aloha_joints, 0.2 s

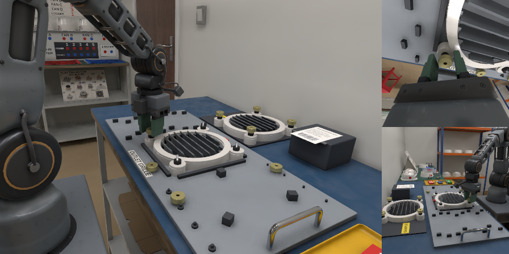R joints -31 6 123 0 51 4, 364 183 862, 0 0 -100, 45 -89 0, 35. Torso joints 361. Base. Camera 132 -475 1129, 45 82 -35, 88 -47 3
[-0.542, 0.105, 2.139, -0.003, 0.895, 0.072, 0.38, 0.361, 0.000, 0.000, 0.000]

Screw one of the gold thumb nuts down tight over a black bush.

[-0.541, 0.105, 2.141, -0.002, 0.893, -0.435, 0.38, 0.361, 0.000, 0.000, 0.000]
